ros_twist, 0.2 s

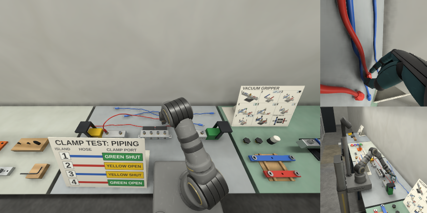R 481 -27 14, -23 -70 -68, 94 -33 1, 7, tips 12 26 104, 13 53 105, 5 36 61. Base. Camera 18 159 701, 66 0 -75, -1 -100 0

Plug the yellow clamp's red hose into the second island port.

twist: {linear: {x: 0.006, y: -0.001, z: -0.011}, angular: {x: 0.00, y: 0.00, z: 0.00}}
gripper: {position: 0.009}
thumb: {thumb_x: 0.000, thumb_y: -0.012, thumb_z: 0.000}
index: {index_x: -0.005, index_y: 0.006, index_z: 0.000}
middle: {middle_x: 0.000, middle_y: 0.000, middle_z: 0.000}
cmd_vel: {linear: {x: 0.000, y: 0.000}, angular: {z: 0.00}}
